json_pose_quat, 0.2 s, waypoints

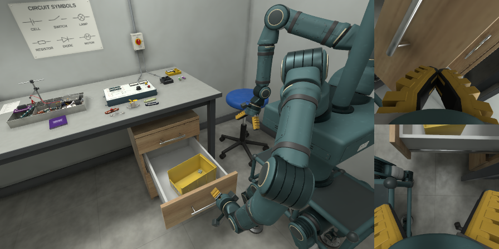R 360 101 613, 0 44 -90, 98 16 7, 87. L 157 426 455, 93 -10 -36, 36 48 80, 0. Camera -312 745 1197, 78 -33 -53, -43 -90 -7
{"right": {"position": [0.360, 0.101, 0.613], "rotation": [0.146, -0.624, -0.748, -0.171], "gripper": 0.087}, "left": {"position": [0.157, 0.426, 0.455], "rotation": [0.507, 0.444, 0.694, 0.253], "gripper": 0.000}}

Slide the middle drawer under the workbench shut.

{"right": {"position": [0.360, 0.102, 0.612], "rotation": [0.150, -0.622, -0.749, -0.170], "gripper": 0.086}, "left": {"position": [0.224, 0.426, 0.425], "rotation": [0.493, 0.458, 0.701, 0.236]}}
